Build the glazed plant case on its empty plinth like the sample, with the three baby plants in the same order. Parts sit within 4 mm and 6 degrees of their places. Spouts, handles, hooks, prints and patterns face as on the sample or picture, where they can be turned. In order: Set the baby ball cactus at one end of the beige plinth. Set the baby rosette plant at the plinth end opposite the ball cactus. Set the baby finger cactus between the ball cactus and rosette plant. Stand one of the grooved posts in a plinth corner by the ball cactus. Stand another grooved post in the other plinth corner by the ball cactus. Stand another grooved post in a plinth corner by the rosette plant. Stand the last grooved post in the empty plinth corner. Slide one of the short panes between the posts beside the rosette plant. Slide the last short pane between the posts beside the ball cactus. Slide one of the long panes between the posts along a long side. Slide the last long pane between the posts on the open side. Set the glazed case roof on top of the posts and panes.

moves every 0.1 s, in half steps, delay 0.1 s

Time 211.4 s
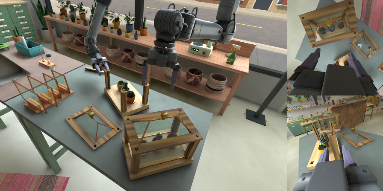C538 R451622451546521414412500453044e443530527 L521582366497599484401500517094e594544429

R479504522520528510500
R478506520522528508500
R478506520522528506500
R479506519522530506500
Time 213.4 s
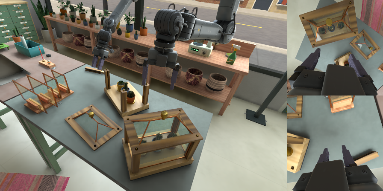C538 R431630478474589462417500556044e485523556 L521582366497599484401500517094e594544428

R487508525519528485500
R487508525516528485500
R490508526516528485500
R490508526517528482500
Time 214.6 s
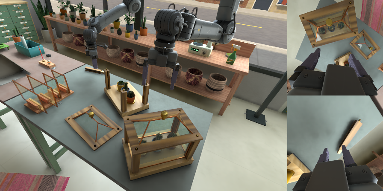C538 R425636495505600501467500595044e485537535 L521582366497599484401500517094e594544428

R493508521507528477500
R493506521504528476500
R492506519503528478500
R493508518503526478500
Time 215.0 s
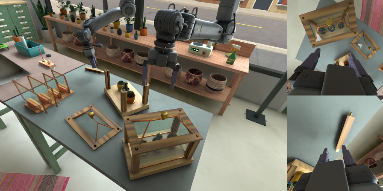C538 R423637499522597502489501599044e480542523 L521582366497599484401500517094e594544428

R492508519503526478500
R492508519502528476500
R492510516499528476500
R491510515498528478500
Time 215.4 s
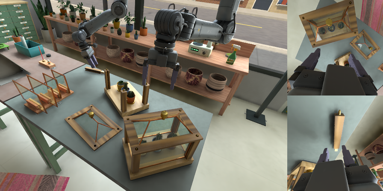C538 R422639503540592496510500600044e468543514 L521582366497599484401500517094e594544428

R493510513498524481500
R496510511496518485500
R495506506498512491500
R498504504499506496500
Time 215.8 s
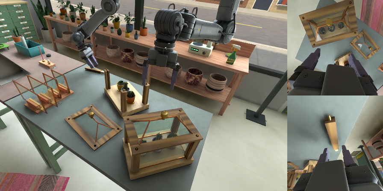C538 R421641505549586487525500597044e454539514 L521582366497599484401500517094e594544429

hold
hold
hold
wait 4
R500502503
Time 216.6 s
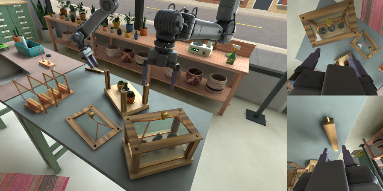C538 R420642506551585485527500596044e452538515 L521582366497599484401500517094e594544428

hold
hold
hold
R499510498500502500500
R499520498
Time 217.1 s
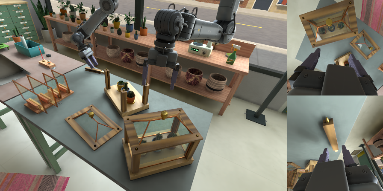C538 R420642506551585485527500596044e452538515 L521582366497599484401500517094e594544428

R499530498
R500534500500500500460
R500528500500500500460
R498518501500500500460
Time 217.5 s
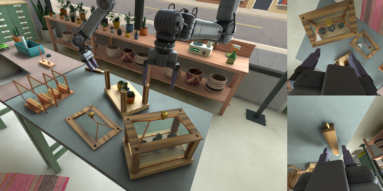C538 R420647506551585485528500596044e447536515 L521582366497599484401500517094e594544428

R498508501
R500502500500500500466
hold
hold
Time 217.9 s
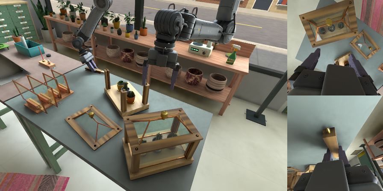C538 R420650506551585485528500596023e444534514 L521582366497599484401500517094e594544428

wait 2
R499484498
R500466497501500502500
R514458495502496509500e568528513
R527454486503490518500e599534507
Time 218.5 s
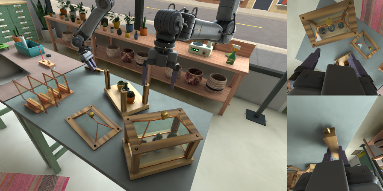C538 R420648506551585485528500596023e448536515 L521582366497599484401500517094e594544428

R542462480506486524500
R549472475506484528500
R549480472506482531500
R546482472505482532500
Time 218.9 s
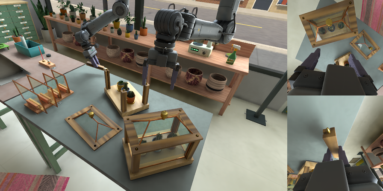C538 R428638502536593494519500598023e474543516 L521582366497599484401500517094e594544428

R547482469503482533500
R545482467500482533500
R545484467499482534500
R543484467499482534500
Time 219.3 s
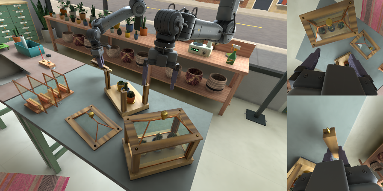C538 R438634495512599500505499600023e497538529 L521582366497599484401500517094e594544428

R545484467499482534500
R547486466497482532500
R548486468495482532500
R547486469495482532500
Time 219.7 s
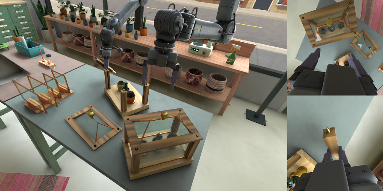C538 R448631487487599499492500600023e497527550 L521582366497599484401500517094e594544428

R547486469496484534500
R547486469494484535500
R547484469493484533500
R545482467492484532500
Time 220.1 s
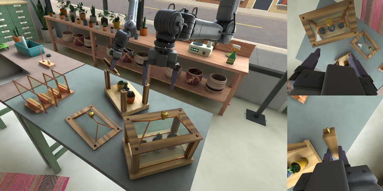C538 R458628480464593491478501598023e489525554 L521582366497599484401500517094e594544428

R546482464490484533500
R547482463490484533500
R547482463489482531500
R547484463488482530500
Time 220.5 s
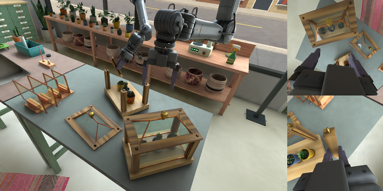C538 R469624472444580480466500594023e496529548 L521582366497599484401500517094e594544428

R549488465485484529500
R550494464485484529500
R543502467487486525500
R533510474489488519500
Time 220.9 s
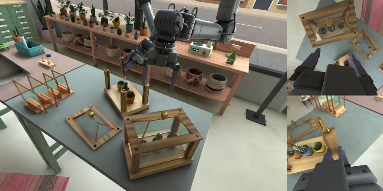C538 R478621465432565466455500589023e505531541 L521582366497599484401500517094e594544428

R522510483493492511500
R513506490496496505500
R505504496
R501502502498498501500
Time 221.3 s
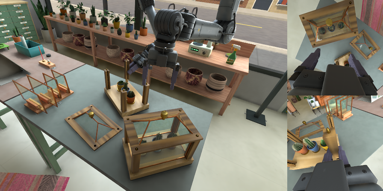C538 R485623460428554456448500585023e509533534 L521582366497599484401500517094e594544428

hold
R500500500500500500500
hold
hold
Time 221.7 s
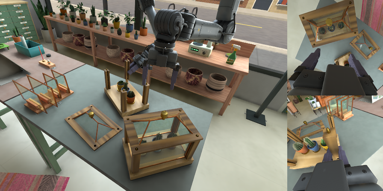C538 R485623460428553455447500585023e509533534 L521582366497599484401500517094e594544428

hold
R500504500500502500500
R500508500
R502510499
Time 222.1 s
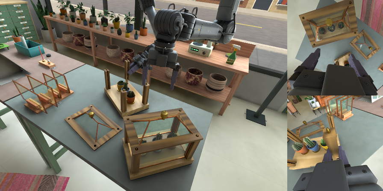C538 R485624460428553456448500586023e509533533 L521582366497599484401500517094e594544428

R501510502
R500510500502500499500
R500512500
R498516501502500499500
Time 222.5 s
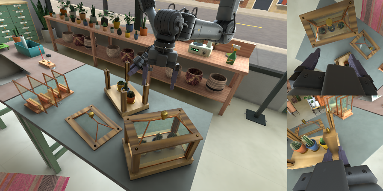C538 R485626460428553456448500586023e510534532 L521582366497599484401500517094e594544428

R500518503503500498500
R500520503
R500522503502500496500
R500524503
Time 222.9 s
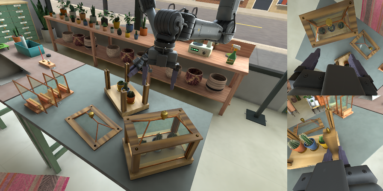C538 R485629460428554457448500586023e510535530 L521582366497599484401500517094e594544428

R500526503503500498500
R500526503
R500522503
R500518503
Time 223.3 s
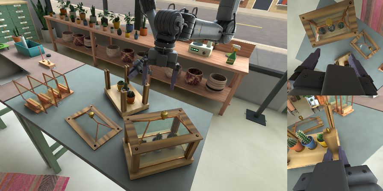C538 R485632460428554457448500586023e511536527 L521582366497599484401500517094e594544428

R500520503505500496500
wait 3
R500510503503500498500
R500504500503500500521
R500502500501500502500
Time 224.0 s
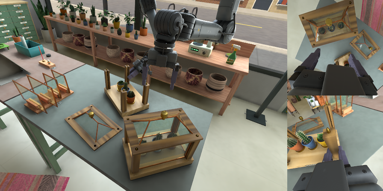C538 R485632460427553457449500586023e512536526 L521583366497599484401500517094e594544428

hold
hold
hold
hold
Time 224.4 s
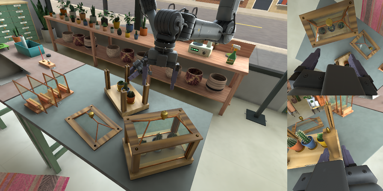C538 R485633460427553457449499586044e512536525 L521582366497599484401500517094e594545428

hold
hold
R511492507
R524480514
R536462523502498499500
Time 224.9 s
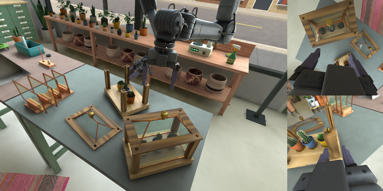C538 R486632460427553457449499586044e512535526 L521582366497599484401500517094e594544428

R533446523500496497500e516466563
R510424513502492496500
R486408498504486495480
R465408487505478494500
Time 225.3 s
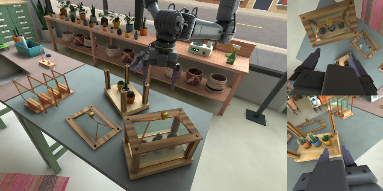C538 R491617464431556454445499583044e513529539 L521582366497599484401500517094e594544428

R457422483508472491500
R450446481510468490500
R446470479510468490500
R444490480510466490500
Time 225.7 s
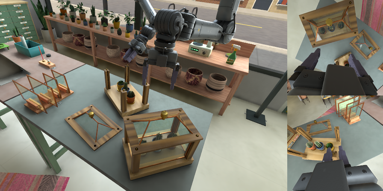C538 R481602461446564445428499570024e495523556 L521582366497599484401500517094e594544429

R444502480511466489500
R444506483513466490500
R445508482514468492500
R445510482514468492500
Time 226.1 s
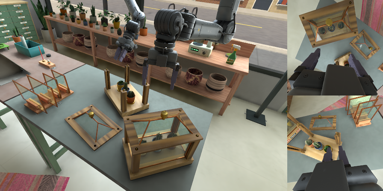C538 R469603457466573440413499549024e470519560 L521582366497599484401500517094e594544428

R444510483515466493500
R443508486515466493500
R445508484516466495500
R445508484515466496500
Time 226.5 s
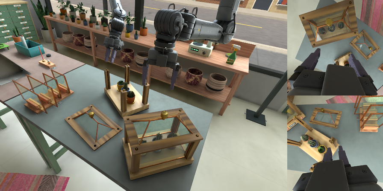C538 R458604453482580442404499529024e445512557 L521582366497599484401500517094e594544428

R445510487516466498500
R443510489516468498500
R445508487517468499500
R445508487517466499500
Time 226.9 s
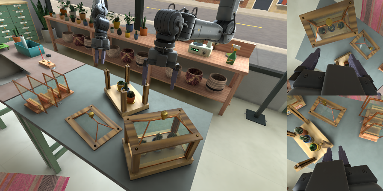C538 R444607450499587451400499501024e429505549 L521582366497599484401500517094e594544428

R443508489517466499500
R441508490517466502500
R443508489518466504500
R444508490518468504500
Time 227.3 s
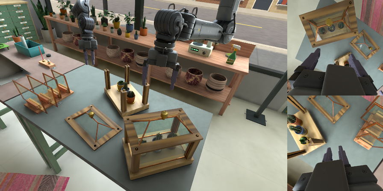C538 R431608448508593463403499475024e421504539 L521582366497599484401500517094e594544428

R443508489516468505500
R440508488515466506500
R440508488513466507500
R437506488515468509500
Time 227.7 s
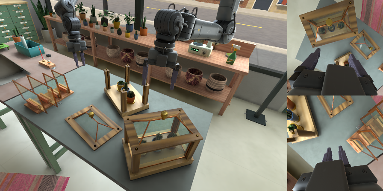C538 R418610445512597477413499452024e417507528 L521582366497599484401500517094e594544428

R437506488515468509500
R439506487513466510500
R437508488511466511500
R437510488513468513500
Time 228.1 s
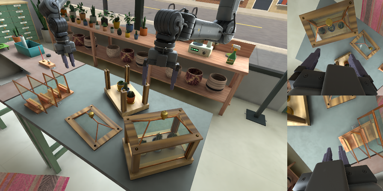C538 R404611443510599490428500431024e415509515 L521582366497599484401500517094e594544428

R439510487513468513500
R446510489509472511500
R458512492505480509500
R471510495503486508500
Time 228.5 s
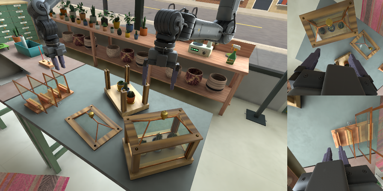C538 R391614440503600498445500417024e413510503 L521582366497599484401500517094e594544428

R484506495504492505500
R492504496
hold
hold
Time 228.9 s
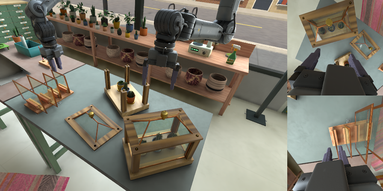C538 R388615439500600500449500414024e414510498 L521582366497599484401500517094e594544428

hold
hold
R500510500
R500522500
R502532499500498500500
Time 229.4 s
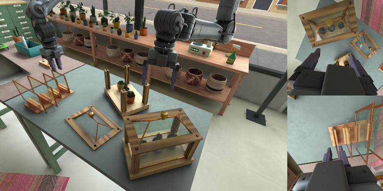C538 R388617439500600500449500414024e414510498 L521582366497599484401500517094e594544428

R500536500498498501476
R500530500
R501518502500500500500
R500508500
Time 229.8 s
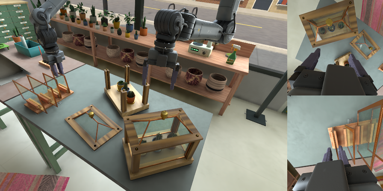C538 R388623439500600500450500413020e416513495 L521582366497599484401500517094e594544428

hold
hold
hold
R500484500
R500464500
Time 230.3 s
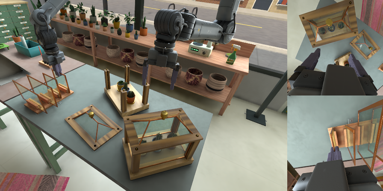C538 R388624439500600500450500413003e416513495 L521582366497599484401500517094e594544428

R503442500
R514428502500496500500
R541424507500484500500
R567428511502474499500
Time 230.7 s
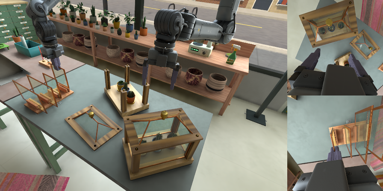C538 R390612439499600500451499413003e413509501 L521582366497599484401500517094e594544429

R587438514500468497500
R592444514499466498500
R593448516502466499500
R594448513502464499500e487476510
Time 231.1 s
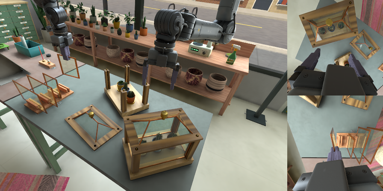C538 R407598442499600499472499404003e410503511 L521582366497599484401500517094e594544429

R595448512500464500500e482466499
R594448513500464500500e479462489
R597454514500464497500e482466476
R599460514500464497500e486474463
